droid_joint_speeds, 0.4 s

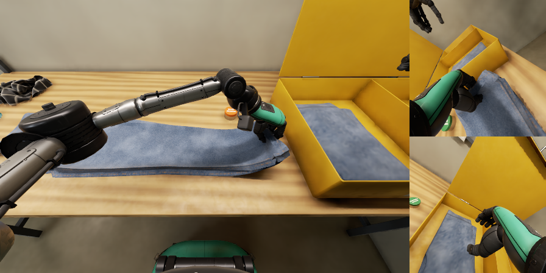R joints 68 111 -42 120 -94 58 -150, 448 -453 1108, 20 -4 -98, 96 -18 20, 60, tips 15 10 125, 21 84 126, 4 84 126, -12 84 122, -28 87 109. L joints 81 12 -79 90 86 -54 -18, 428 -186 915, 0 -14 -99, 0 99 -14, 2, tips 16 -44 121, 21 -61 125, 3 -60 125, -12 -56 122, -27 -58 110. Torso joints 225. Base. Head 0 42. Camera 146 0 1271, 64 0 -77, 0 -100 0

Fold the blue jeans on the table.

[0.00, 0.00, 0.00, 0.00, 0.00, 0.00, 0.00, 0.38, 0.000, 0.000, 0.000, 0.000, 0.000, 0.000, 0.000, 0.000, 0.000, 0.000, 0.000, 0.000, 0.000, 0.000, 0.000, -0.01, 0.10, 0.05, 0.10, 0.03, 0.01, -0.02, 1.00, 0.000, 0.000, 0.000, 0.000, 0.000, 0.000, 0.000, 0.000, 0.000, 0.000, 0.000, 0.000, 0.000, 0.000, 0.000, 0.000, 0.000, 0.000, 0.000, 0.00, 0.00]
